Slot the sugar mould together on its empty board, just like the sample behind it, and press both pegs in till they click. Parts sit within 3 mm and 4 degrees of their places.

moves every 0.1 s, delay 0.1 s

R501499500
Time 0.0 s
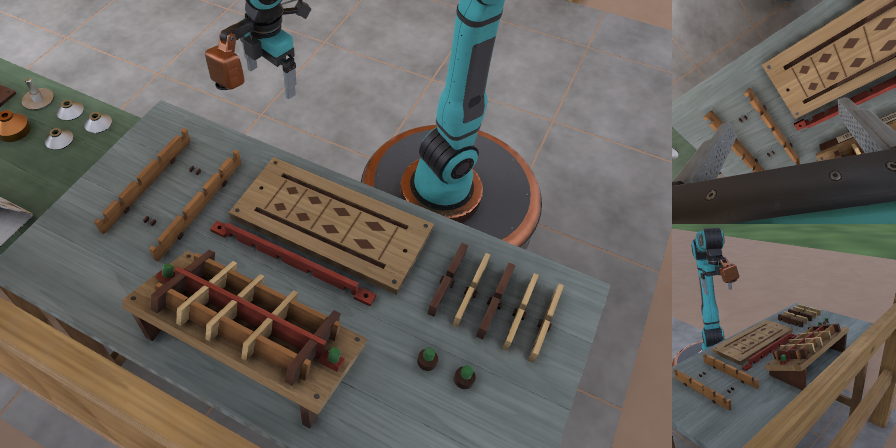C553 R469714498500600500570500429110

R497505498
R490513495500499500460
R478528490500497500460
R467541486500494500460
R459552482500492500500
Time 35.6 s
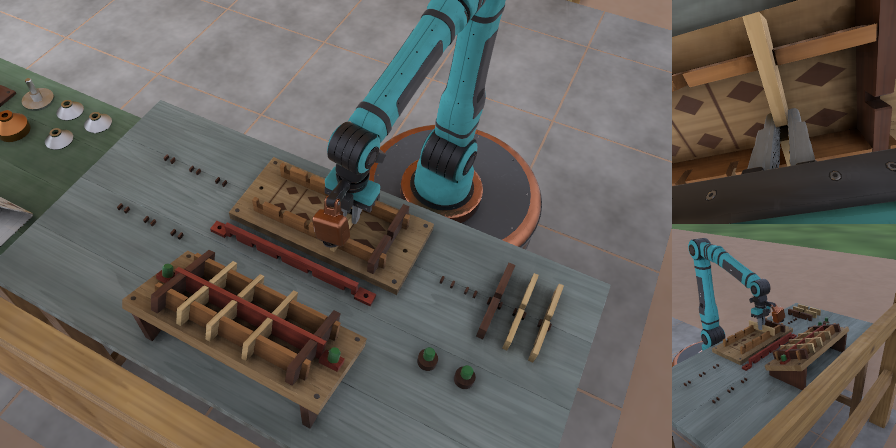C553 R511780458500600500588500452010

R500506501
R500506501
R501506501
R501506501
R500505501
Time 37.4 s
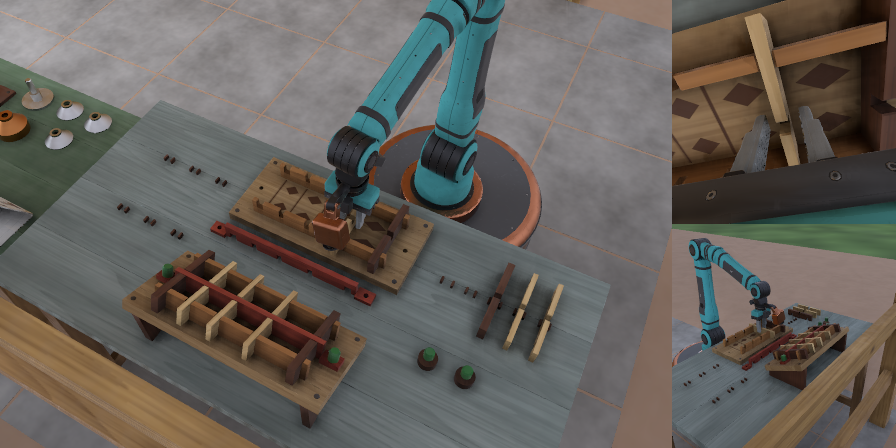C553 R511781458500600500588500452032

R536457492
R555470486
R567486479
R571496472
R571498466
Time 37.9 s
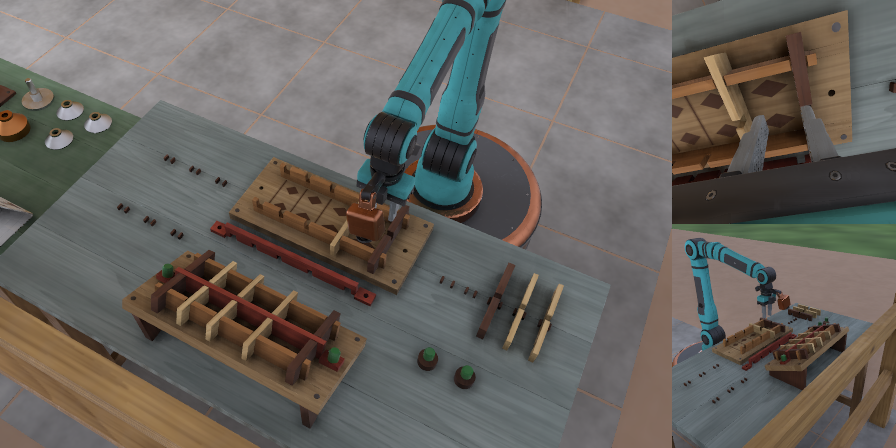C553 R534768451499600500588501452036

R569499461
R567500457
R566500455
R565500454
R564500453
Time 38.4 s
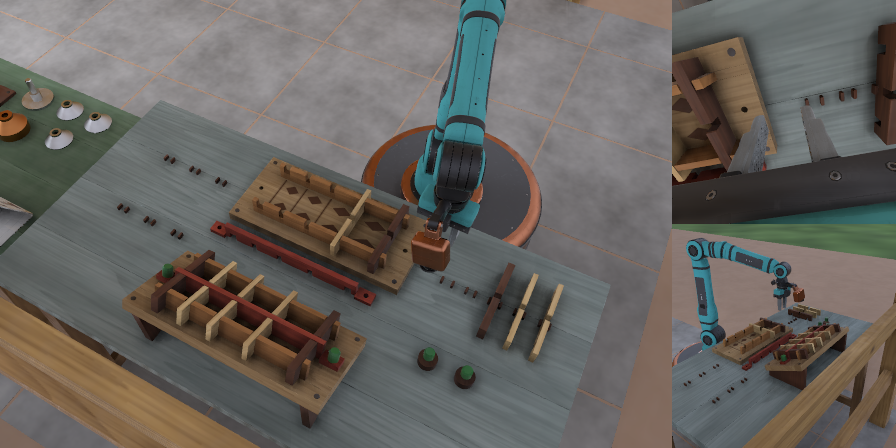C553 R564768432499600501588501452036

R563501452
R563503452
R562507453
R559513456
R549518463
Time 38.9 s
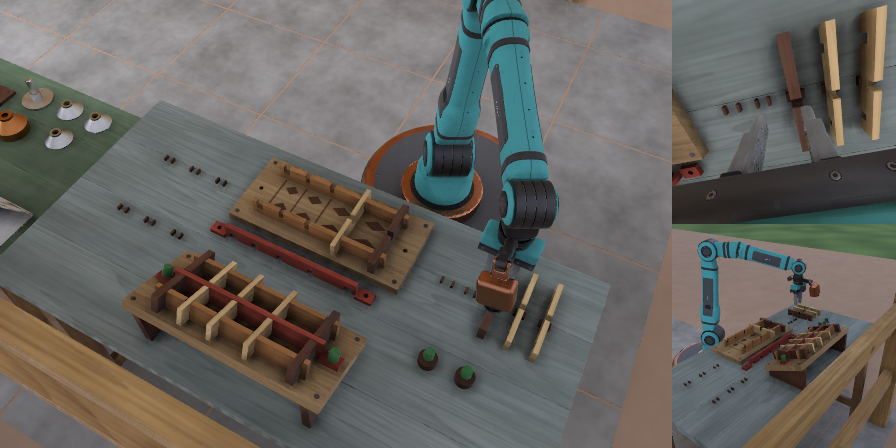C553 R591770411499600501588501452036

R534522475
R519520487
R507512495
R502505499
hold
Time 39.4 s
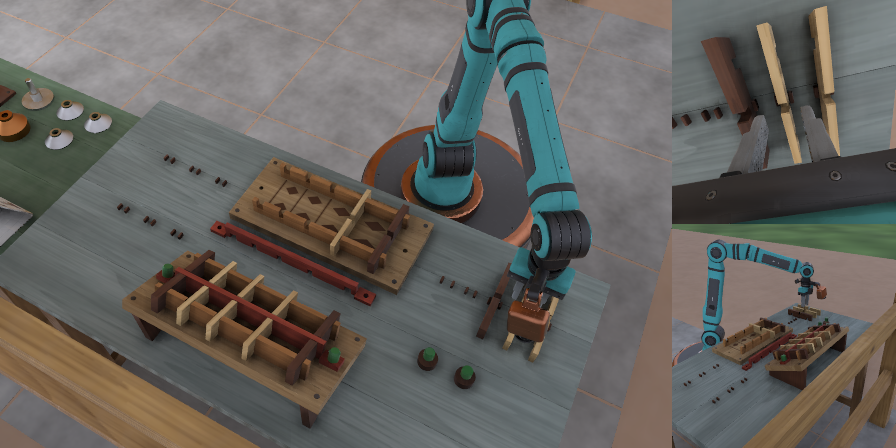C553 R600777404500600500588500452036

hold
hold
R500512501499499500500
R500525501
R500532502
R500528501
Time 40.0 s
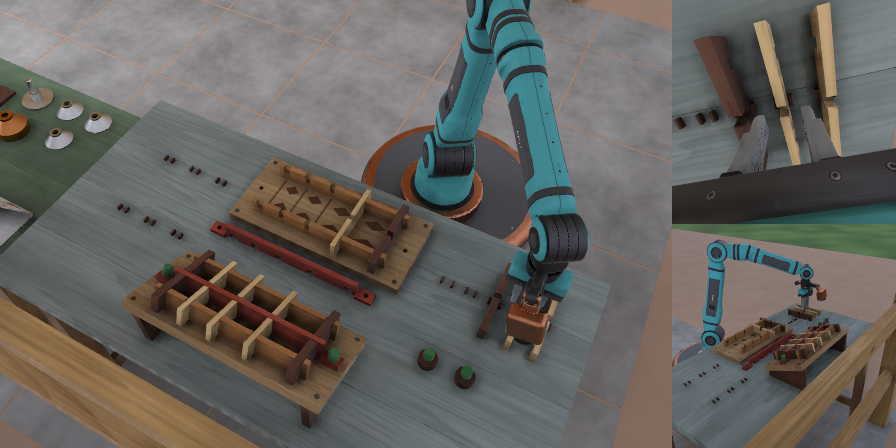C553 R600783404500600500588500453036

R500518502
R500510501
hold
R500500501
hold
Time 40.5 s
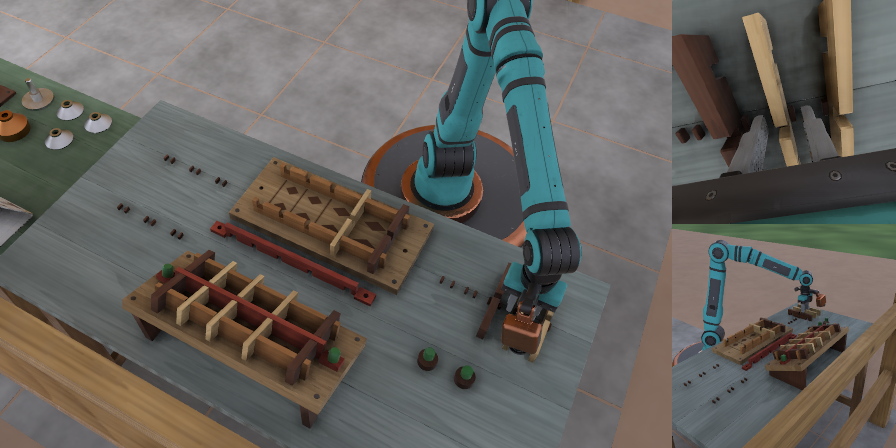C553 R600790404500600500588500453036

R500498501500500500463
hold
R500499501
hold
hold
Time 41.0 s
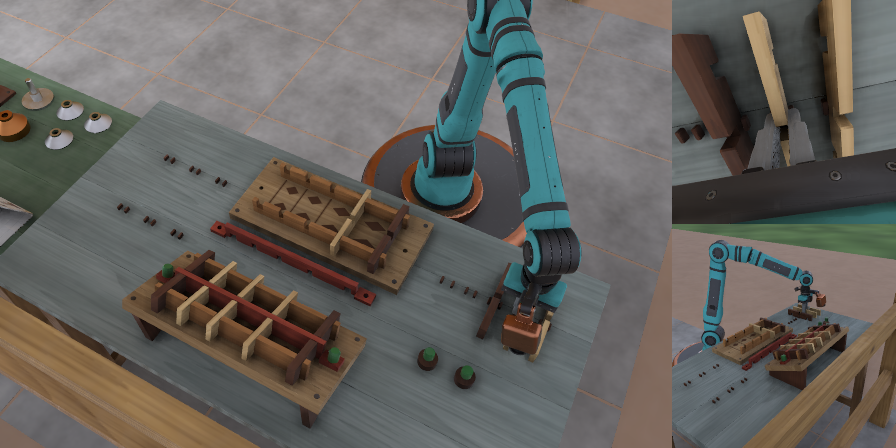C553 R600790404500600500588500453010

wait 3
R500487501
R498474503
R487460509
R473455518
R455461528
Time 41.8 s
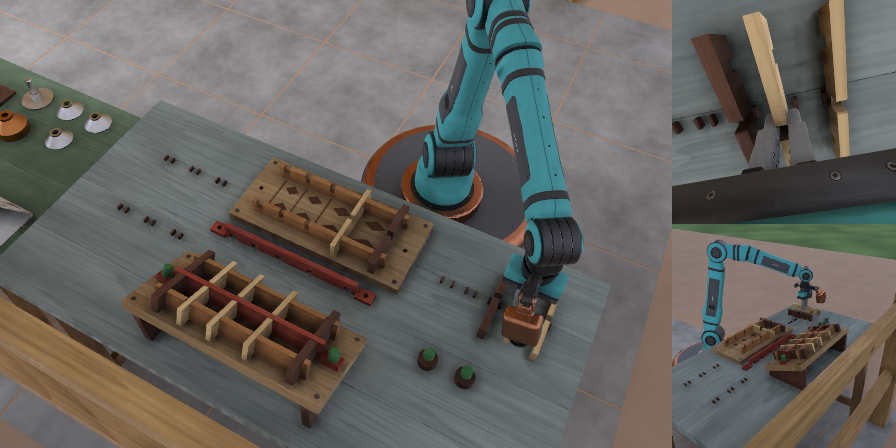C553 R596779406500600500588500453010

R442473536
R435484540
R432490542
R432493543
R431495543
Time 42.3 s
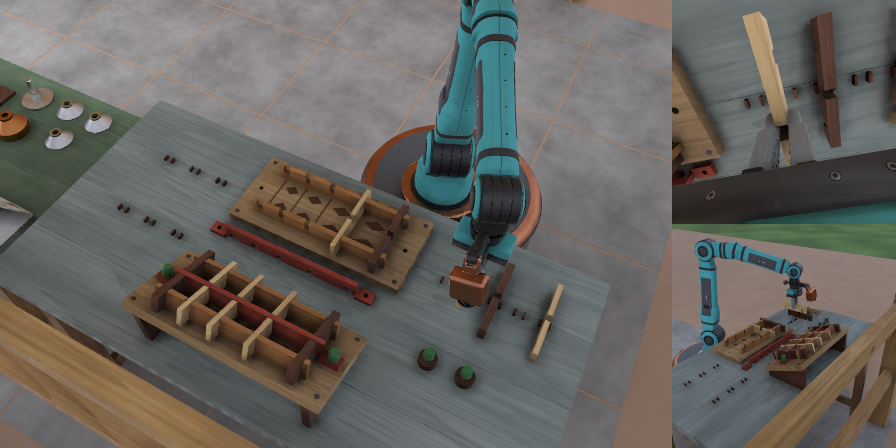C553 R569771423501600499588499453010

R431496543
R431496542
R431496543
R430495543
R430495543501501501500
